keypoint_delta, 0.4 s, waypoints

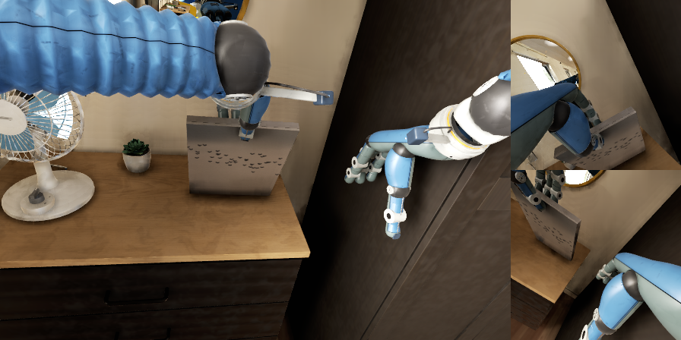R 314 378 526, 0 100 0, -15 0 99, 154, tips 26 -17 196, 37 167 199, 7 168 200, -22 168 194. L 13 267 603, 5 90 44, 9 44 -89, 17, tips 27 -50 198, 36 -93 199, 7 -94 200, -22 -94 193. Camera 568, 7 54 84, 99 -13 0

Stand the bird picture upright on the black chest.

R501500500499500500499500500 L427455602510508440512535417t502476493i500514495m500508497r500502499
